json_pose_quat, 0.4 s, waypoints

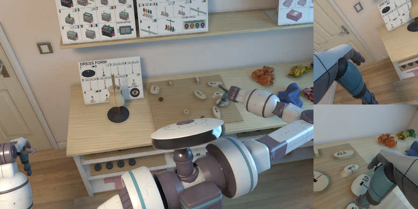R 674 -622 872, 33 15 -93, 44 -90 1, 64, tips 22 5 154, 21 124 155, 9 54 86. L 502 597 1106, 0 0 -100, -100 0 0, 119, tips 22 14 152, 30 -130 154, 6 -130 154. Base. Camera -305 301 2150, 63 -27 -73, -38 -92 1
{"right": {"position": [0.674, -0.622, 0.872], "rotation": [0.035, -0.958, -0.222, -0.178], "gripper": 0.064, "thumb": [0.022, 0.005, 0.154], "index": [0.021, 0.124, 0.155], "middle": [0.009, 0.054, 0.086]}, "left": {"position": [0.502, 0.597, 1.106], "rotation": [0.001, 0.707, -0.708, 0.002], "gripper": 0.119, "thumb": [0.022, 0.014, 0.152], "index": [0.030, -0.130, 0.154], "middle": [0.006, -0.130, 0.154]}, "base": [0.000, 0.000, 0.000]}

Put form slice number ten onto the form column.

{"right": {"position": [0.667, -0.628, 0.880], "rotation": [0.109, -0.859, -0.453, -0.212], "gripper": 0.072, "thumb": [0.022, -0.003, 0.154], "index": [0.021, 0.123, 0.155], "middle": [0.009, 0.054, 0.092]}, "left": {"position": [0.503, 0.597, 1.106], "rotation": [0.000, 0.707, -0.708, 0.001]}}
